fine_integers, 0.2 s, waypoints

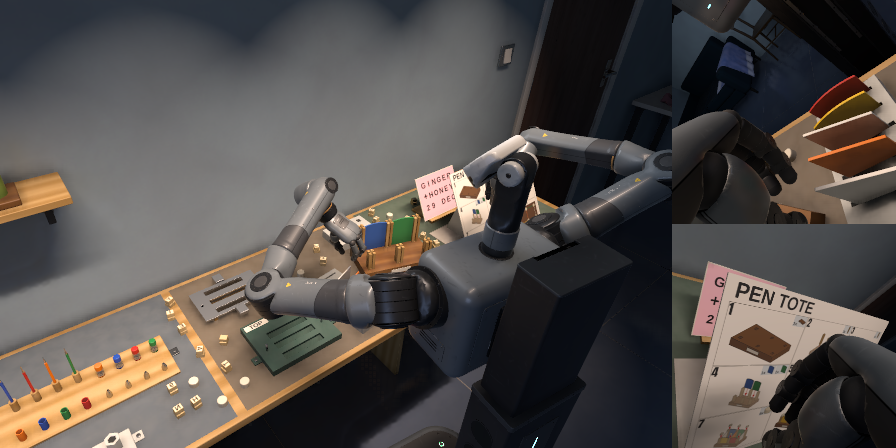R 419 -400 243, -1 0 -100, 82 -57 -1, 15, tips 17 31 124, 25 63 125, 6 62 125, -13 41 66. L 493 75 143, 14 -25 -96, 85 53 -2, 25, tips 17 -26 123, 25 -68 125, 6 -68 125, -13 -40 67. Base. Camera -445 654 1012, 71 -41 -57, -48 -88 2
41871,-39956,24259,-27865,-14490,185,1498,1712,3116,12389,2494,6292,12503,560,6237,12462,-1315,4069,6629,49338,7540,14320,14036,25287,-2213,2487,1667,-2621,12330,2538,-6754,12471,560,-6763,12477,-1310,-4021,6660,0,0,0

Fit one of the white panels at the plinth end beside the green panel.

41836,-39942,24271,-27862,-14489,184,1518,1704,3129,12388,2519,6321,12468,560,6259,12465,-1337,4077,6581,47709,10215,13146,17297,23023,-2601,2488,1677,-2620,12332,2541,-6719,12471,560,-6770,12474,-1335,-4070,6622,-16,0,-1
